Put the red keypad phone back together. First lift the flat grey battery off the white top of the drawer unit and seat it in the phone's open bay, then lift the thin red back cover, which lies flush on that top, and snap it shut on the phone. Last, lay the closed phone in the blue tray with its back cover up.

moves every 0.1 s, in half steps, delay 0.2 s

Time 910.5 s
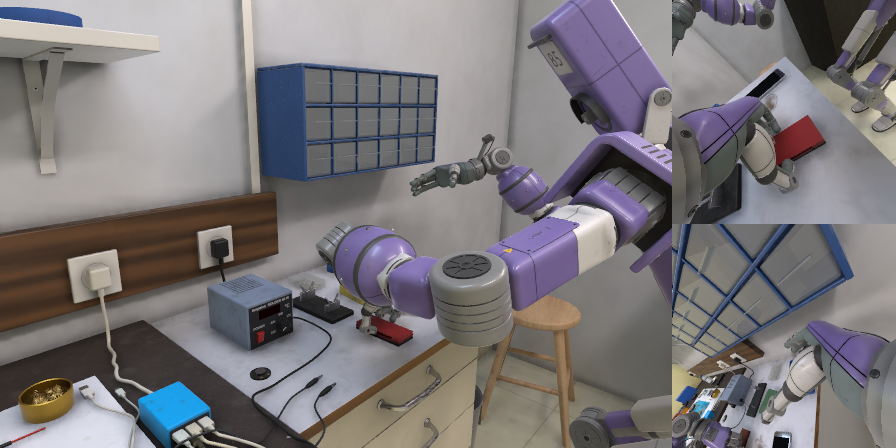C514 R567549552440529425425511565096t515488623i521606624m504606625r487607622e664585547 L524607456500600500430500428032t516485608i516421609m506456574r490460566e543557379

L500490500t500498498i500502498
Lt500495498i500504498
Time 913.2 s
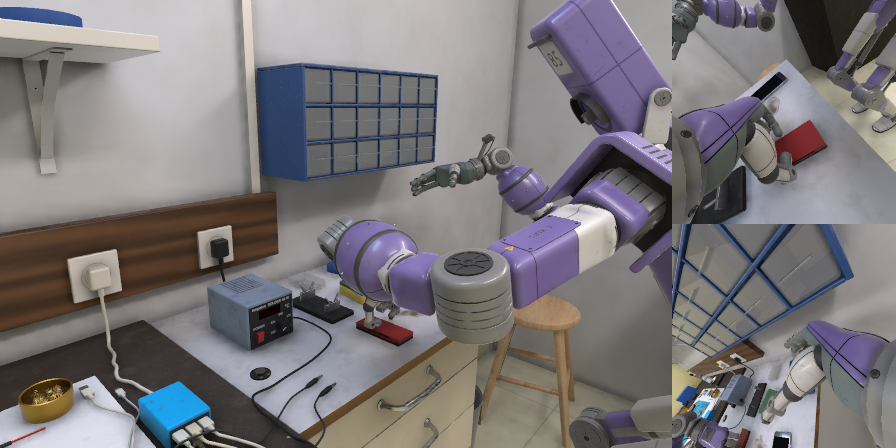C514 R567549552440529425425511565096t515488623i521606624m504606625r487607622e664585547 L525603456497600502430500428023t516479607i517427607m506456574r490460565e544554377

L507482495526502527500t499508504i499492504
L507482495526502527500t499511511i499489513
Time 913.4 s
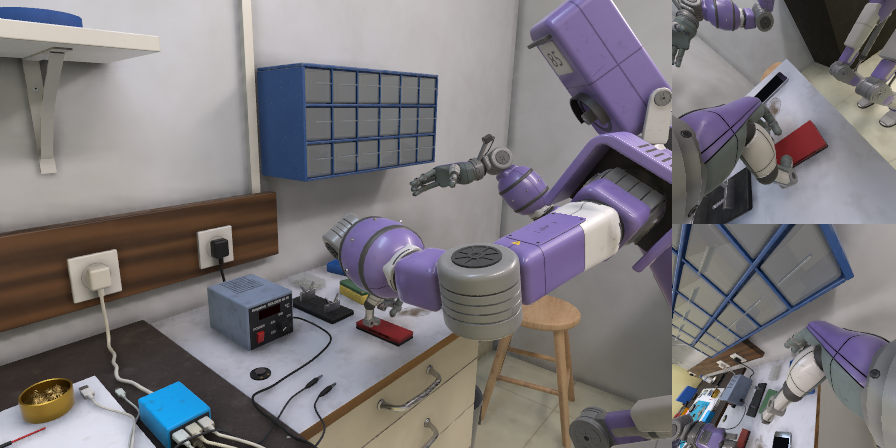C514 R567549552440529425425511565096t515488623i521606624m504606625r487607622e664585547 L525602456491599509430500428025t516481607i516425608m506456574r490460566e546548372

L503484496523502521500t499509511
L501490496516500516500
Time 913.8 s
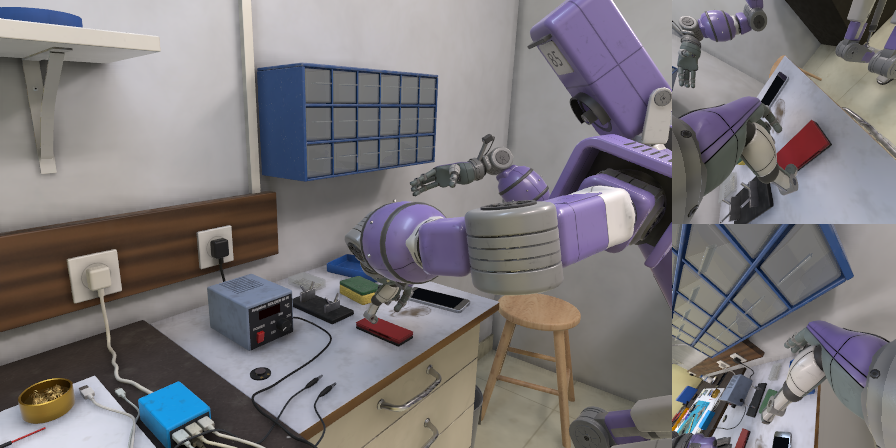C514 R567549552440529425425511565096t515488623i521606624m504606625r487607622e664585547 L525598456474593525430500429042t515492618i515414620m506456574r490460566e550532365

hold
L500500500500500500500
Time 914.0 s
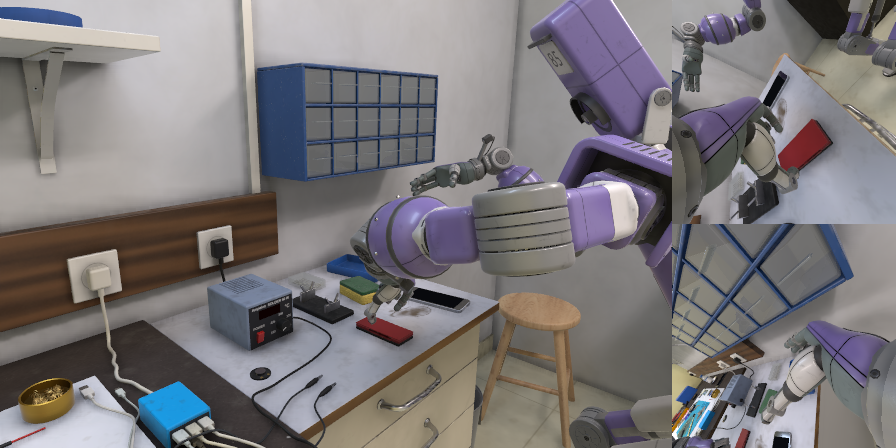C514 R567549552440529425425511565096t515488623i521606624m504606625r487607622e664585547 L525598455472592528430500429042t515492619i515414620m506456574r490460566e551531365

hold
hold
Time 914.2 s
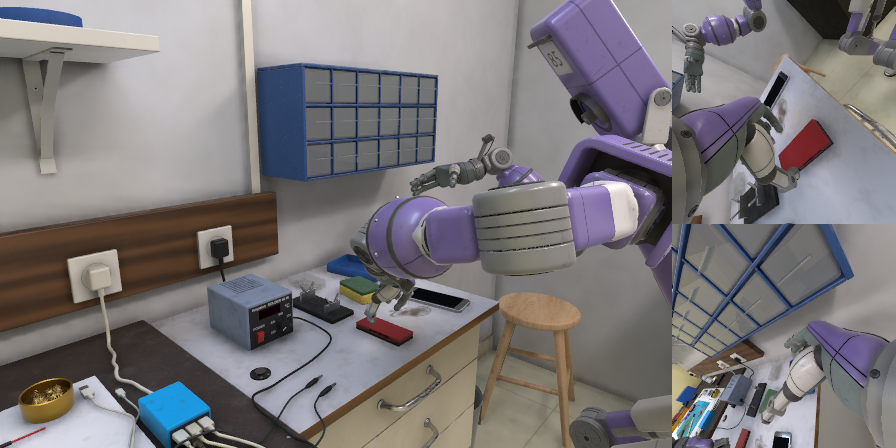C514 R567549552440529425425511565096t515488623i521606624m504606625r487607622e664585547 L525598455472592528430500429043t515493619i515414620m506456574r490460566e551531365

Lt500502501i499497501
Lt501508504i499491504
Lt502514504i500486504
Lt498515502i501489502
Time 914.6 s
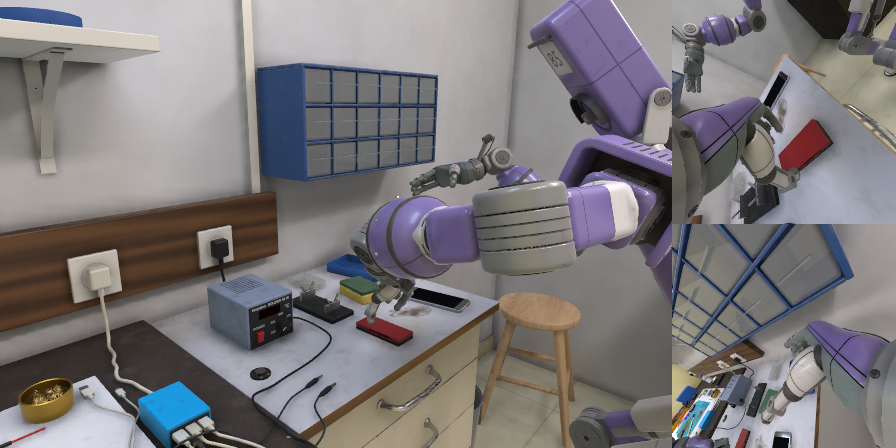C514 R567549552440529425425511565096t515488623i521606624m504606625r487607622e664585547 L525598455472592528430500429048t515496621i514409622m506456574r490460566e551531365

Lt501510500i501491499
Lt499506499
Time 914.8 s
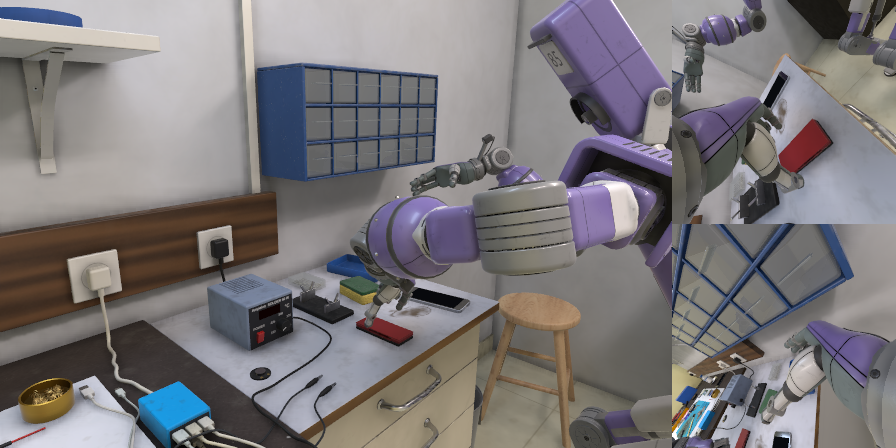C514 R567549552440529425425511565096t515488623i521606624m504606625r487607622e664585547 L525598455472592528430500429064t516507624i515399625m506456574r490460566e551531365

hold
hold
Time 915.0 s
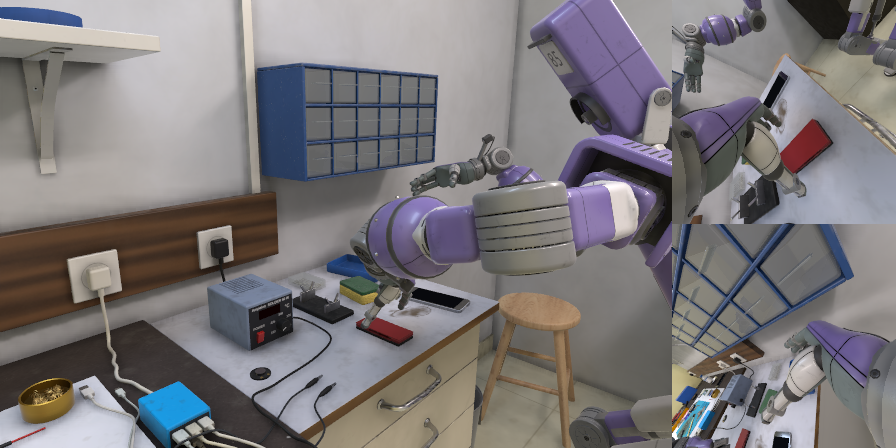C514 R567549552440529425425511565096t515488623i521606624m504606625r487607622e664585547 L525598455472592528430500429071t516511623i515395624m506456574r490460566e551531365

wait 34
L500506500t500495501i500504501
L500512500t500487502i500513502
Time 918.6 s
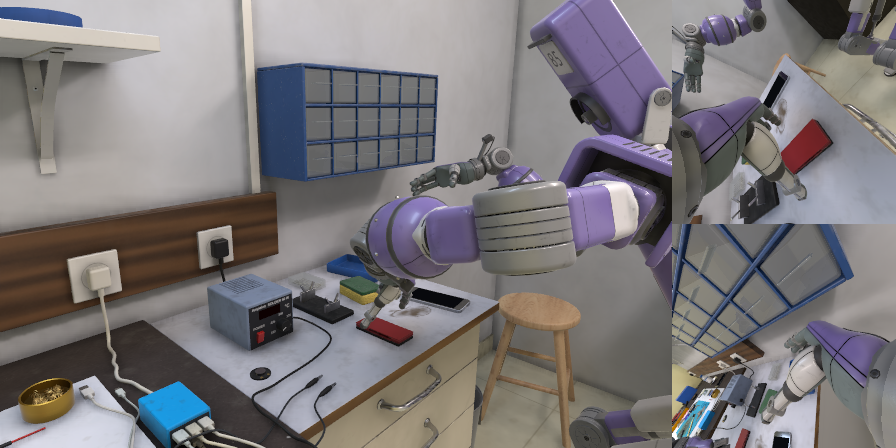C514 R567549552440529425425511565096t515488623i521606624m504606625r487607622e664585547 L525598455472592528430500429072t515513623i515394623m506456574r490460566e551531365

L500518500t500483502i500518502
L500518500t500486501i500514501
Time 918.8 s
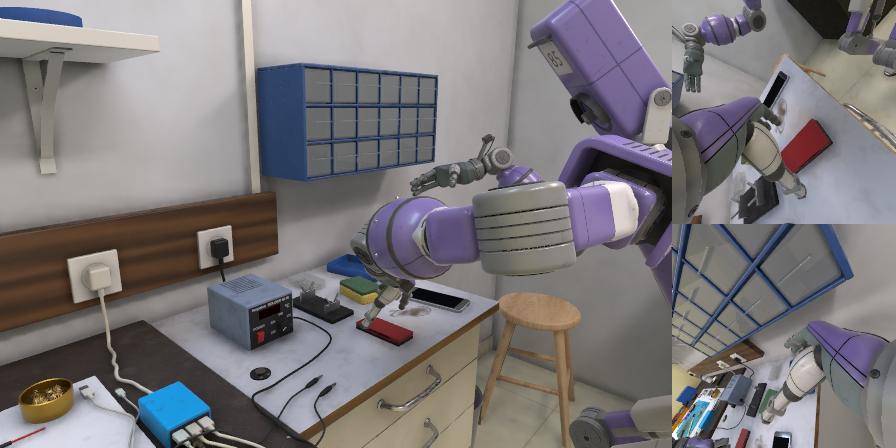C514 R567549552440529425425511565096t515488623i521606624m504606625r487607622e664585547 L525599455472592528430500429064t515507624i515400625m506456574r490460566e551532365

L500520500t500497500i500503500
L500518500t500491500i500509500m500500498r500500498
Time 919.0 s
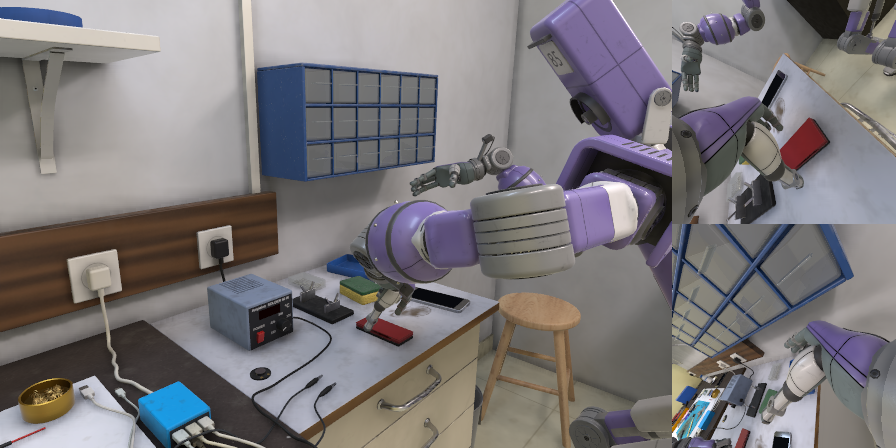C514 R567549552440529425425511565096t515488623i521606624m504606625r487607622e664585547 L525601455472592528430500429047t515496625i515412626m506456574r490460566e550533365

L500516500t500500499i500499500m500501500r500500501
L500512500t500492500i500507500m500500499r500500499
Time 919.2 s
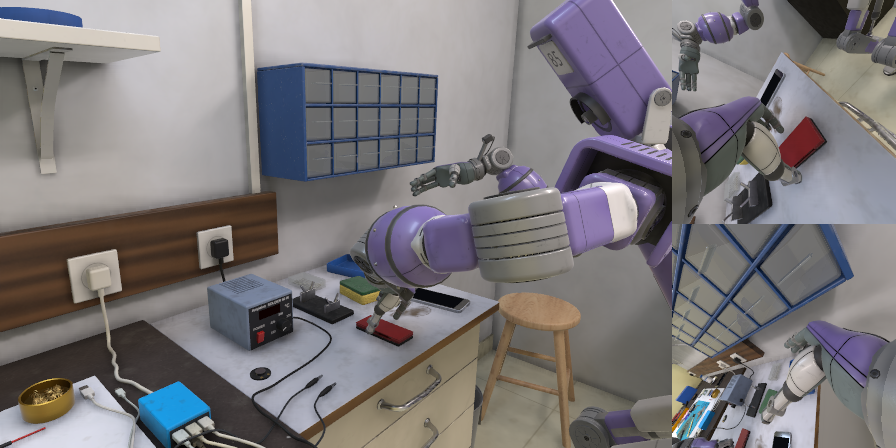C514 R567549552440529425425511565096t515488623i521606624m504606625r487607622e664585547 L525603455472592528430500429041t515492625i515416626m506456573r490460565e550534365

L500510500t500501500i500498500m500500501r500500501
L500508500
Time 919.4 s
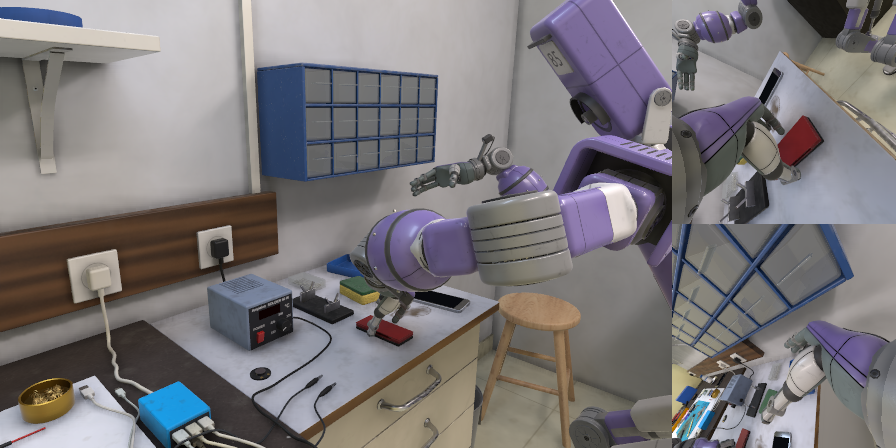C514 R567549552440529425425511565096t515488623i521606624m504606625r487607622e664585547 L525604455472592528430500429041t515492624i515415626m506457574r490460566e550534365

L500506500
hold
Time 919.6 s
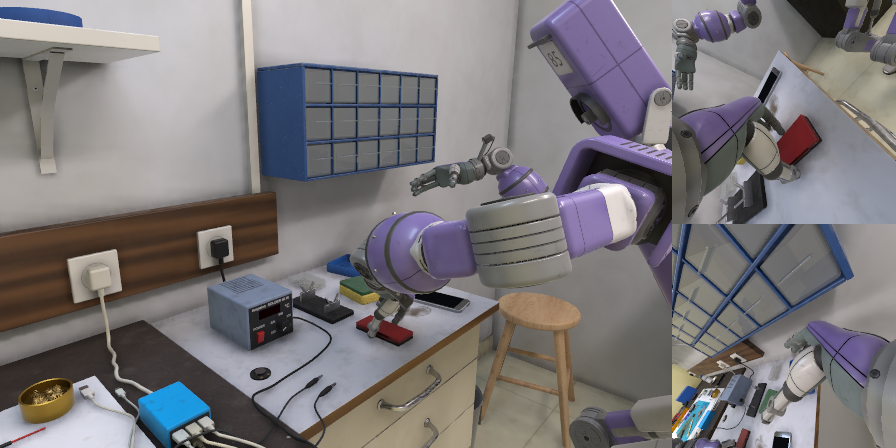C514 R567549552440529425425511565096t515488623i521606624m504606625r487607622e664585547 L525605455472592528430500429041t515492625i515415626m506457574r490460566e550535366

hold
Lt500499500i500501500
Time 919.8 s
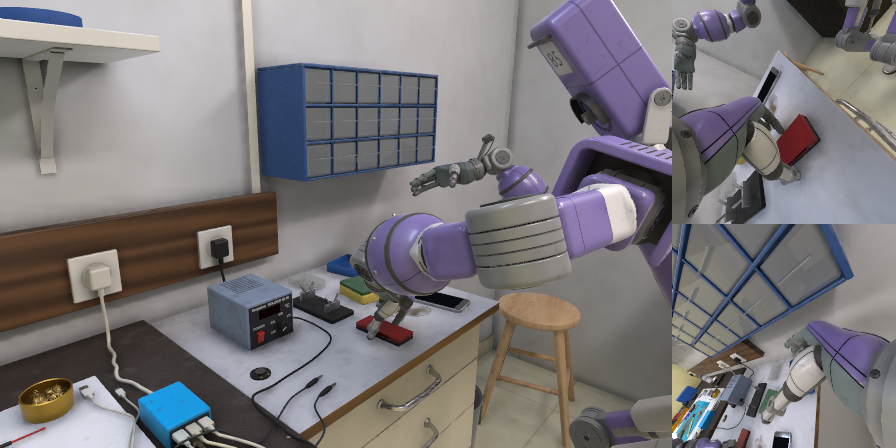C514 R567549552440529425425511565096t515488623i521606624m504606625r487607622e664585547 L525605455472592528430500429042t515492625i515414626m506457574r490460566e550535366

Lt500496500i500504500
hold
Li500504500
Lt500497500i500504500
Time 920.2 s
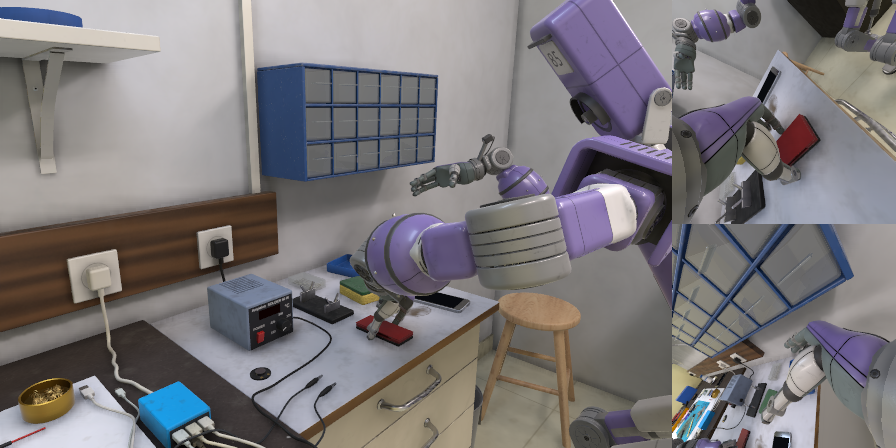C514 R567549552440529425425511565096t515488623i521606624m504606625r487607622e664585547 L525605455472592528430500429039t515490625i515417626m506457574r490460566e550535366

Lt500497500i500505500
Lt500497500i500505500
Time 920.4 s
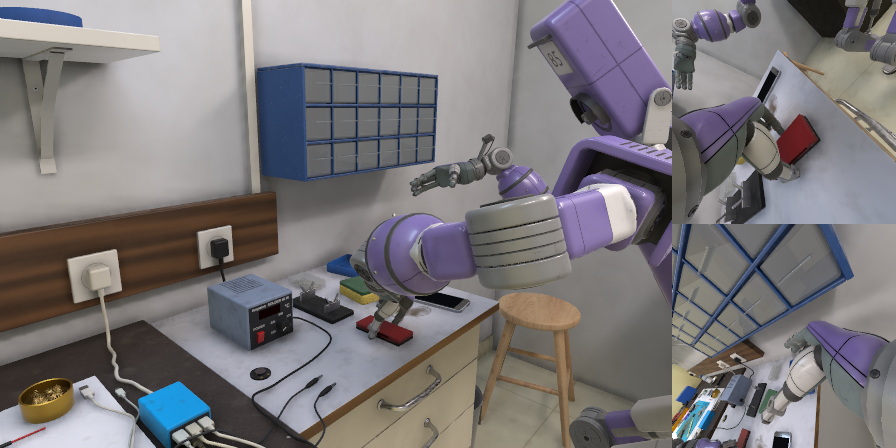C514 R567549552440529425425511565096t515488623i521606624m504606625r487607622e664585547 L525605455472592528430500429036t515489625i515419626m506457574r490460566e550535366

Lt500496500i500505500
Lt500496500i500506500
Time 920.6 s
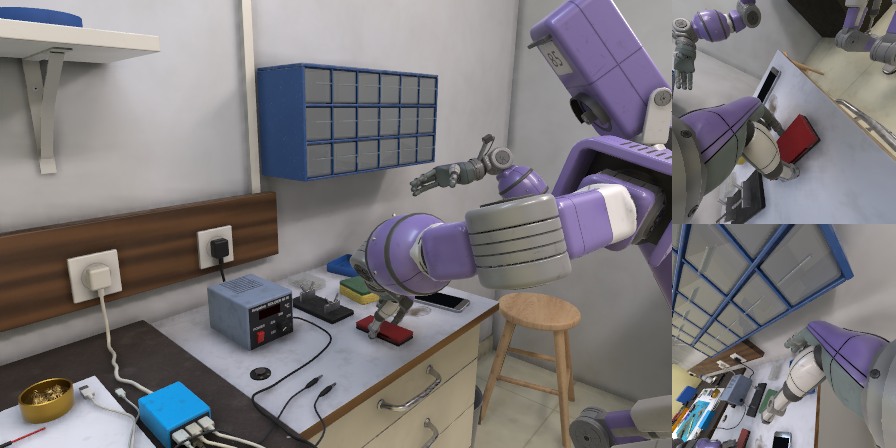C514 R567549552440529425425511565096t515488623i521606624m504606625r487607622e664585547 L525605455472592528430500429032t515487625i515422626m506457574r490460566e550535366

Lt501500500i500501500
Lt501493499i501508499m500500499r500500499
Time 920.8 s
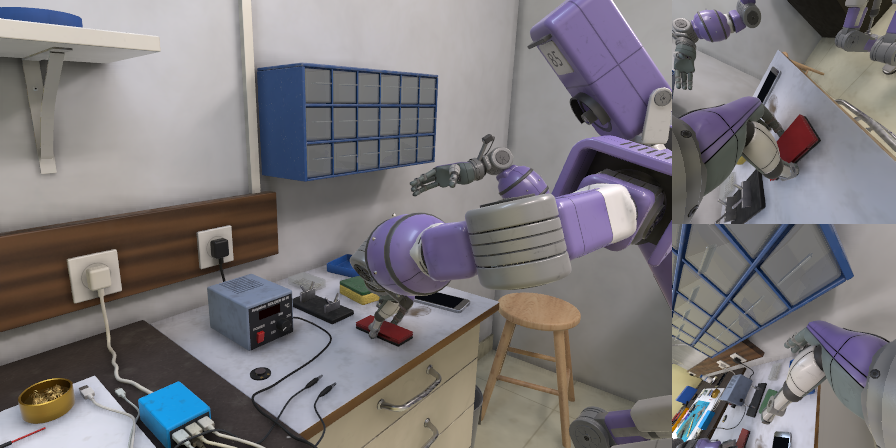C514 R567549552440529425425511565096t515488623i521606624m504606625r487607622e664585547 L525605455472592528430500429030t515485625i515424626m506457574r490460566e550535366

Lt501485498i502515497m500500497r500500497
Lt501479496i502521495
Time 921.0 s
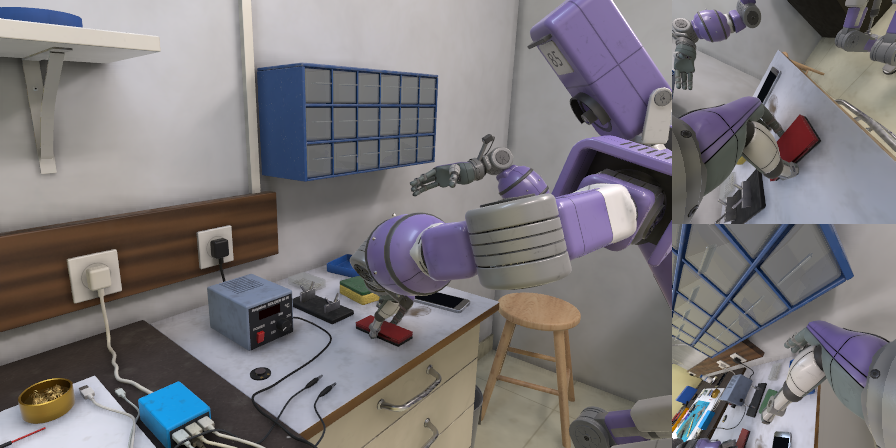C514 R567549552440529425425511565096t515488623i521606624m504606625r487607622e664585547 L525605455472592528430500429029t515485625i515425626m506457574r490460566e550535366

Lm500500497r500500497
Lt501479496i502521495m500500497r500500497
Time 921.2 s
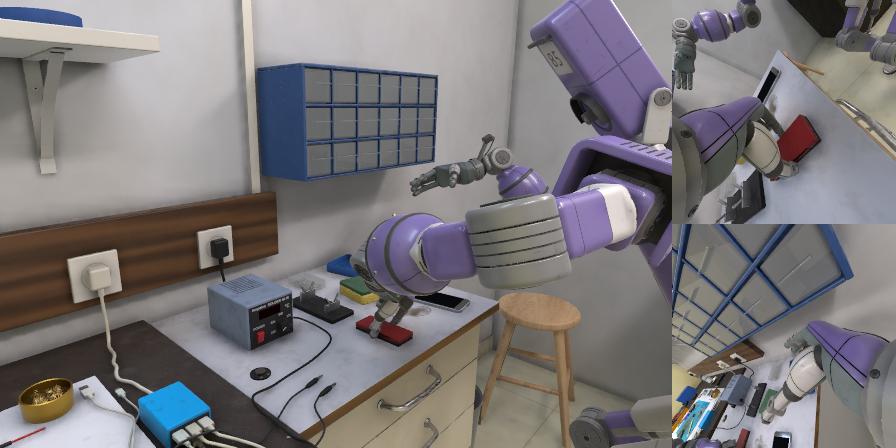C514 R567549552440529425425511565096t515488623i521606624m504606625r487607622e664585547 L525605455472592528430500429027t515484624i515426626m506456572r490460563e550535366

Lm500500497
Lm500500497r500500497
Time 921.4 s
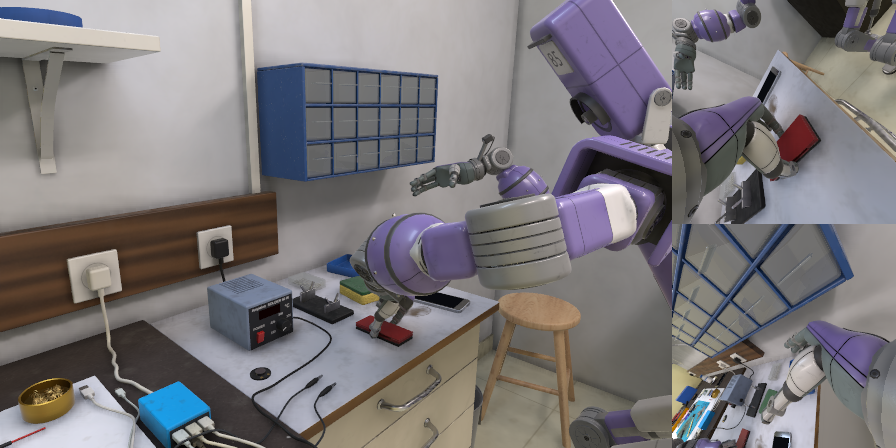C514 R567549552440529425425511565096t515488623i521606624m504606625r487607622e664585547 L525605455472592528430500429027t515483624i515426625m506456570r490460561e550535366

hold
L500494500m500500497r500499497
L500488500
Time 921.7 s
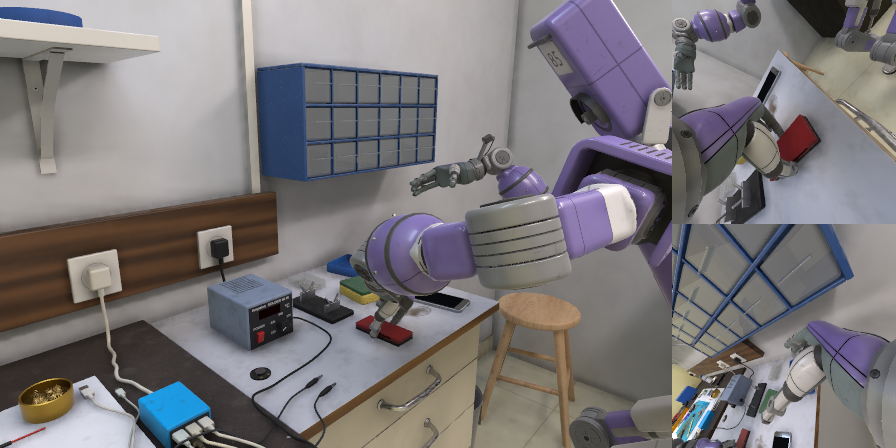C514 R567549552440529425425511565096t515488623i521606624m504606625r487607622e664585547 L525605455472592528430500429027t515483624i515426625m506456567r490460559e550535366

L502484502i503521495m500500497r500499498
L504480503
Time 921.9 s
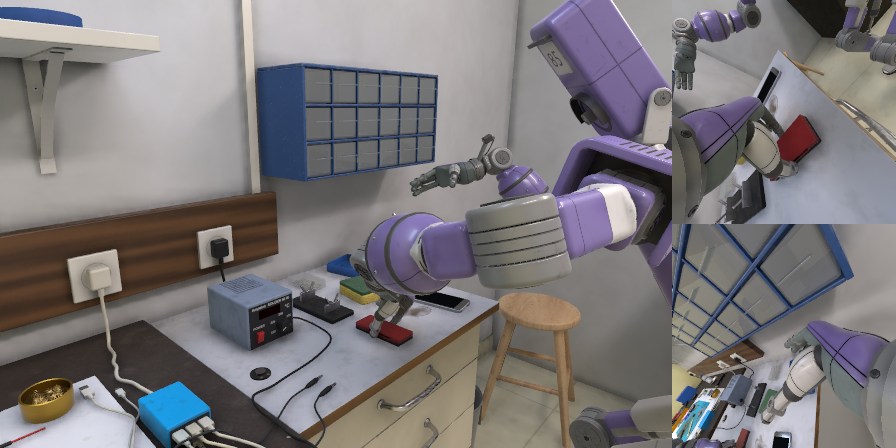C514 R567549552440529425425511565096t515488623i521606624m504606625r487607622e664585547 L525604455472592528430500429027t515483624i515426625m506456566r490459558e550534365

L510468515502498500500
L518454530502496498500t502479496m500499499r500499499
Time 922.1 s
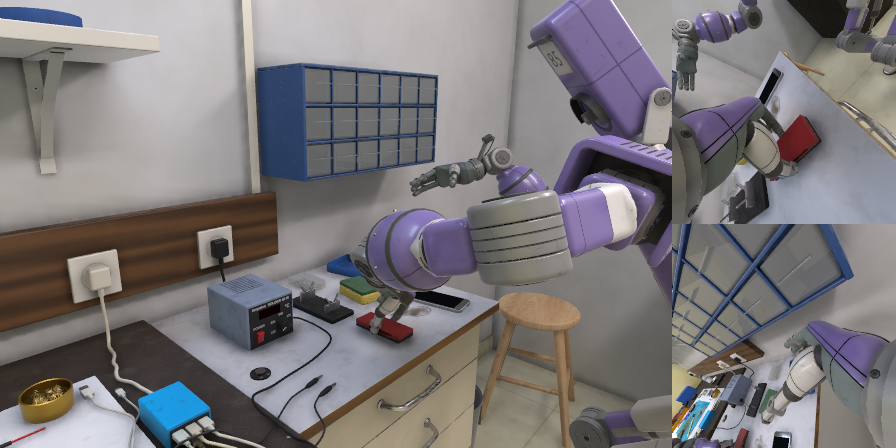C514 R567549552440529425425511565096t515488623i521606624m504606625r487607622e664585547 L526603456472592528430500429027t515483624i516426626m506456564r490458557e550533365

L531446551503494496500
L539444568505494495500
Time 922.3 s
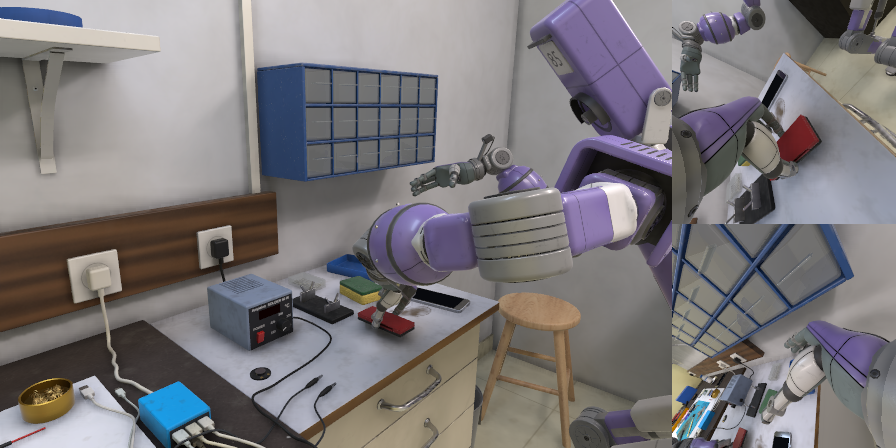C514 R567549552440529425425511565096t515488623i521606624m504606625r487607622e664585547 L527598458472592528431501428027t515483624i516426626m506456564r490458556e550533365

L535454584507494495500e475586538
L527466597507492495500e466606563
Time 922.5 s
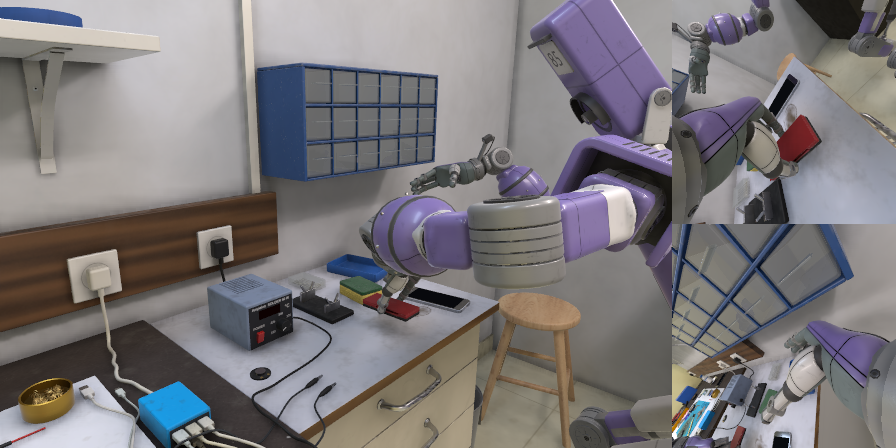C514 R567549552440529425425511565096t515488623i521606624m504606625r487607622e664585547 L531592465473592529432503426028t515483624i516426626m506455563r490457556e549538367

L512484605507492493500e463606589
L500494611507494493500
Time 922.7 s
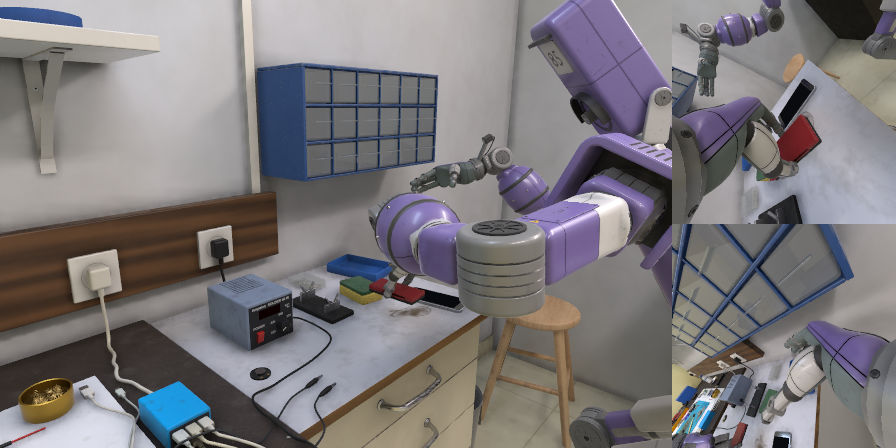C514 R567549552440529426425511565096t515488623i521606624m504606625r487607622e664584547 L534589475474592530434506425028t515483624i516426626m506455563r490457556e545549373

L490500614505494495500
L488504614506494497500
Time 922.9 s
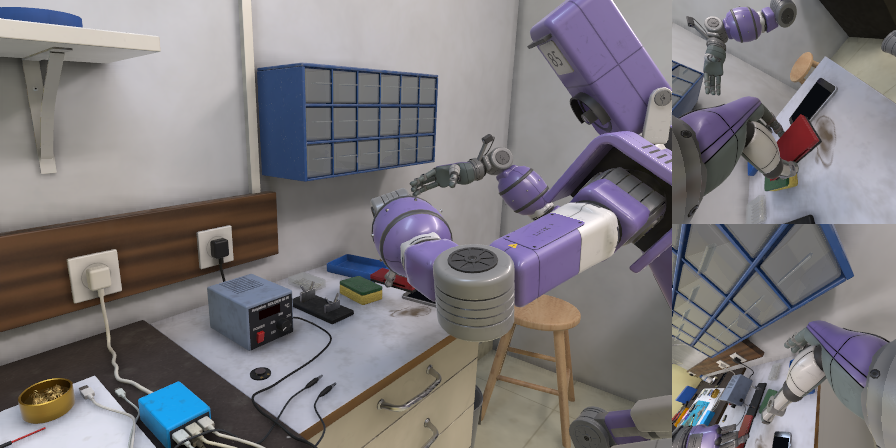C514 R567549552440529426425511565096t515488623i521606624m504606625r487607622e664584547 L534588486476592532436510424028t515483624i516426626m506455563r490457556e542559384

L486506615506494497500
L484506613506496497500
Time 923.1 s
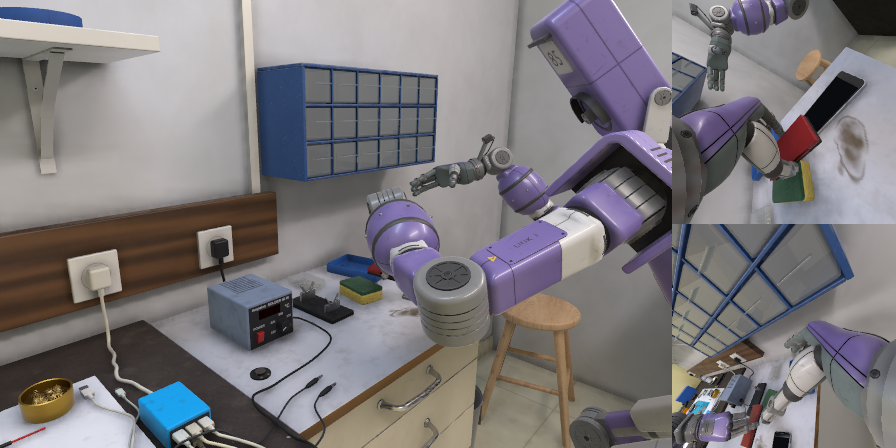C514 R567549552440529426425511565096t515488623i521606624m504606625r487607622e664584546 L533588498476592533438512423028t515483624i516426626m506455563r490457556e539566396

L480508613506496497500
L476510612504494498500
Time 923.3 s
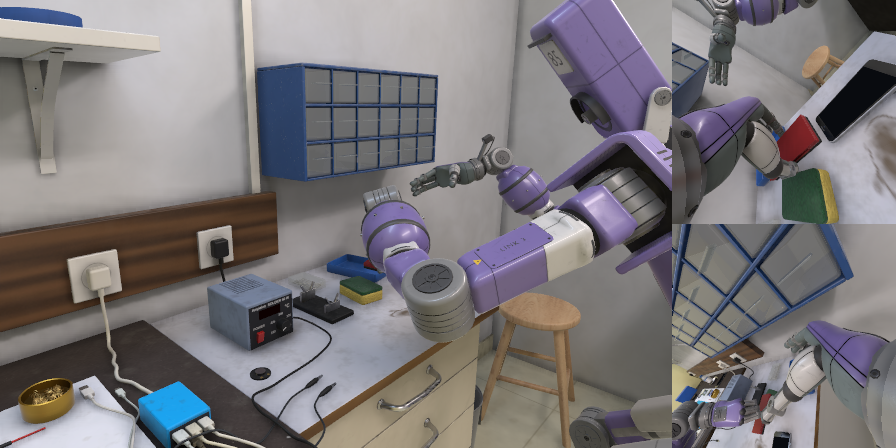C514 R567549552440529426425511565096t515488623i521606624m504606625r487607622e664584547 L532589510477591534439514422028t515483624i516426626m506455563r490457556e538569408

L468516609502494500500
L459518604500494502500
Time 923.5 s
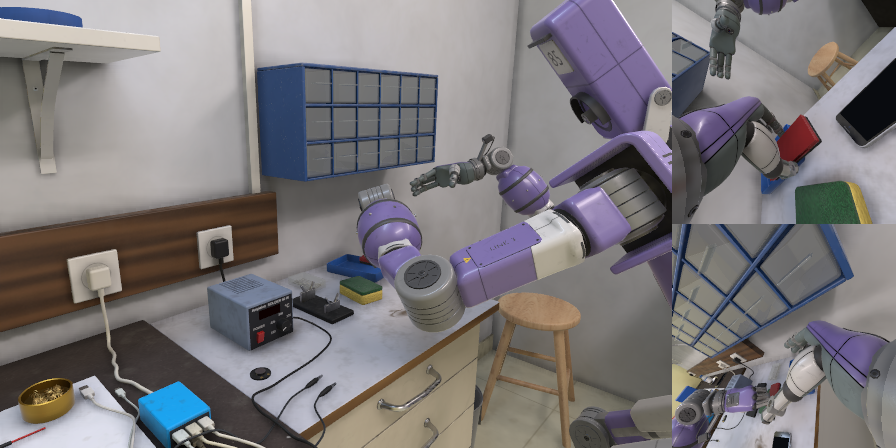C514 R567549552440529426425511565096t515488623i521606624m504606625r487607622e664584547 L530590522478591534441515421028t515483624i516426626m506455563r490457556e538570419

L455520592499494504500
L456520578499496504500
